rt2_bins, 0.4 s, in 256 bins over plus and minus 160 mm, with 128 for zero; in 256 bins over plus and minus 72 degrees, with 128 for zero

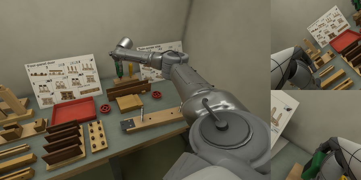R 828 -508 980, 1 5 -100, 93 -36 -1, 60, tips 12 13 134, 25 88 136, 7 90 135, -11 88 132. L 575 239 1117, 0 0 -100, -94 34 0, 8, tips 17 -33 123, 18 -68 123, 6 -47 80, -11 -43 71. Base. Head -41 40. Camera 121 -56 1476, 58 -50 -65, -65 -76 0

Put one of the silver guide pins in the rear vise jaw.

0 128 128 138 128 128 128 106 128 128 128 128 128 128 128 128 128 128 128 128 128 128 128 128 128 128 234 128 128 128 128 128 128 128 128 128 128 128 128 128 128 128 128 128
